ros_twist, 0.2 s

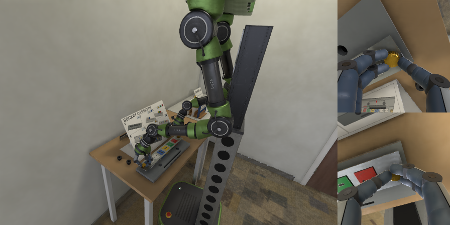R 222 -102 872, -1 -3 -100, -43 -90 3, 4, tips 0 -11 141, 12 2 142, -12 17 145. L 296 267 865, -2 -1 -100, 74 67 -2, 13, tips 0 15 144, 12 -17 146, -12 -14 146. Base. Camera -80 851 1568, 34 -82 -46, -91 -41 6

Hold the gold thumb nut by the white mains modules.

right_twist: {linear: {x: -0.005, y: 0.005, z: -0.002}, angular: {x: 0.02, y: 0.00, z: 1.73}}
right_gripper: {position: 0.012}
right_thumb: {thumb_x: 0.000, thumb_y: -0.018, thumb_z: 0.000}
right_index: {index_x: 0.000, index_y: 0.017, index_z: -0.002}
right_middle: {middle_x: 0.000, middle_y: 0.007, middle_z: 0.000}
left_twist: {linear: {x: 0.000, y: 0.000, z: 0.000}, angular: {x: 0.00, y: 0.00, z: 0.00}}
left_gripper: {position: 0.000}
left_thumb: {thumb_x: 0.000, thumb_y: 0.000, thumb_z: 0.000}
left_index: {index_x: 0.000, index_y: 0.000, index_z: 0.000}
left_middle: {middle_x: 0.000, middle_y: 0.000, middle_z: 0.000}
cmd_vel: {linear: {x: 0.000, y: 0.000}, angular: {z: 0.00}}
